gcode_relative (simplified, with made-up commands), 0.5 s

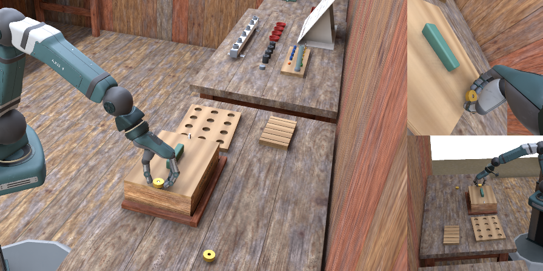R 386 -430 101, -13 -19 -97, 81 -59 0, 32, tips 15 23 124, 21 69 126, 4 70 126. Base. Camera 16 -1313 858, 41 73 -54, 89 -46 6

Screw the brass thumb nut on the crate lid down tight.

G91 G1 X0.0 Y0.0 Z0.0 A0.0 B0.0 C0.0 S8.6
M100 (thumb) 1.1 9.0 -2.7
M100 (index) 0.2 -8.9 -2.4
M100 (middle) 0.9 -4.8 -1.6
